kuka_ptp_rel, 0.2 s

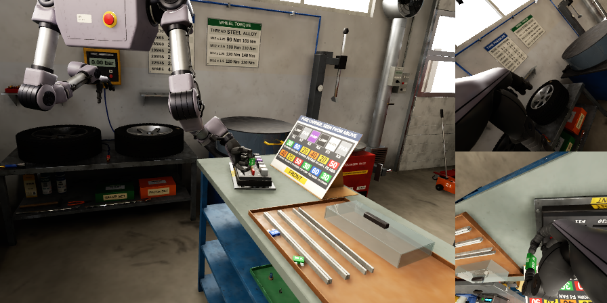R joints -29 13 91 -36 -85 -44, 111 -521 126, -43 -90 -5, 19 -4 -98, 13, tips 13 26 108, 22 64 110, 5 45 63, -12 43 56, -28 41 51. L joints -25 5 135 0 -45 -2, 408 288 310, 47 8 -88, -88 10 -46, 96, tips 15 12 123, 26 -105 124, 5 -106 125, -16 -106 122, -40 -102 103. Torso joints 714. Base. Camera -1004 -588 508, 94 14 -29, 17 -98 5

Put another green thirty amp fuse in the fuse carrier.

R: PTP_REL {A1 0.69, A2 -0.65, A3 -0.14, A4 -0.35, A5 -0.68, A6 -4.34}
R: GRIP(0.0)
